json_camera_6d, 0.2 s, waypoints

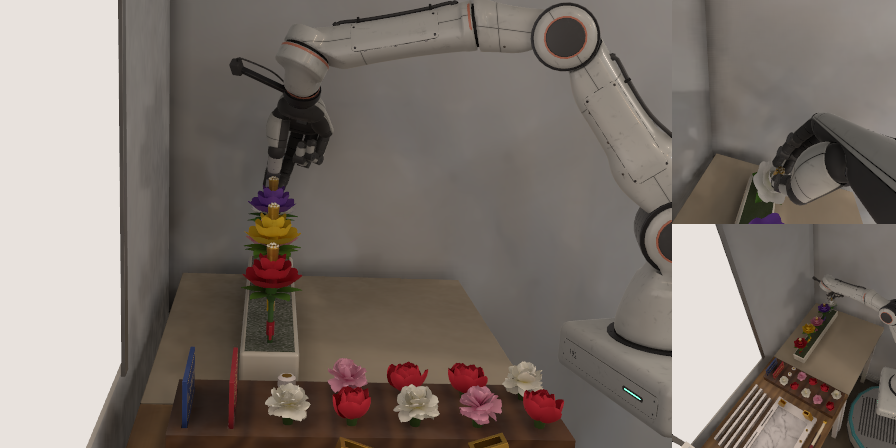R -115 -78 1706, -25 93 26, 13 -23 96, 10, tips 21 50 177, 34 81 178, 9 81 177, -14 58 87, -31 57 78. Base. Camera 553, 5 -97 -24
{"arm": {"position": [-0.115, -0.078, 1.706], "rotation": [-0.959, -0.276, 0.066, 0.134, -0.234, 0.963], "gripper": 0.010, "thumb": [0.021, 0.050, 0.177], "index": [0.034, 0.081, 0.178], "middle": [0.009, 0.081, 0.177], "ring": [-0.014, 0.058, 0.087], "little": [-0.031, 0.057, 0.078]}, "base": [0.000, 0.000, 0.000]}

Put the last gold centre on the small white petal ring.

{"arm": {"position": [-0.115, -0.077, 1.706], "rotation": [-0.959, -0.277, 0.066, 0.134, -0.234, 0.963], "gripper": 0.000, "thumb": [0.021, 0.054, 0.176], "index": [0.033, 0.078, 0.178], "middle": [0.009, 0.081, 0.178], "ring": [-0.015, 0.058, 0.087], "little": [-0.030, 0.057, 0.078]}, "base": [0.000, 0.000, 0.000]}
